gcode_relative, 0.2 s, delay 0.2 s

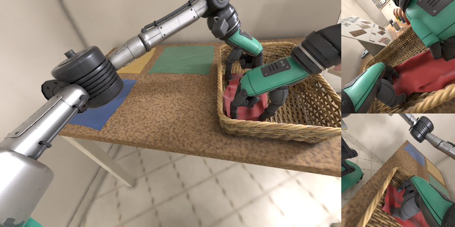R 502 -31 823, 0 0 -100, -14 99 0, 29, tips 15 16 125, 15 77 125, 6 44 74, -10 40 66, -22 39 60. L 668 -6 823, 0 1 -100, -15 99 1, 31, tips 15 -15 124, 15 -79 125, 6 -43 74, -10 -40 66, -22 -39 60. Base. Head 22 28. Camera 241 34 1097, 59 33 -73, 35 -93 -14

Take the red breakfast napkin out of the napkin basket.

T1 G91 G1 X0.0 Y0.0 Z0.0 A0.0 B0.0 C0.0 S21.7
T2 G91 G1 X0.0 Y0.0 Z0.0 A0.0 B0.0 C0.0 S23.5
T2 M100 (thumb) 0.0 1.0 0.0
